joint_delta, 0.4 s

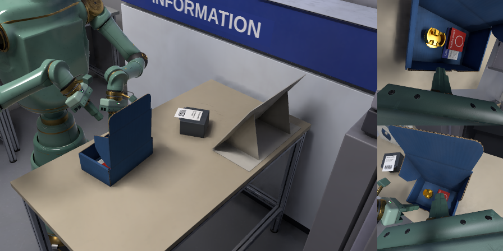R joints 69 47 -67 126 78 -89 67, 483 -121 245, 51 32 -80, 56 -83 2, 0. L joints 42 22 -61 111 69 -93 98, 410 -8 94, 21 -43 -88, -2 -90 44, 0. Torso joints 351. Base. Camera 1329 -790 961, -46 67 -58, 81 59 3

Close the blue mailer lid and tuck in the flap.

R556483542386696553137500 L497499497493499503496500 B500500500
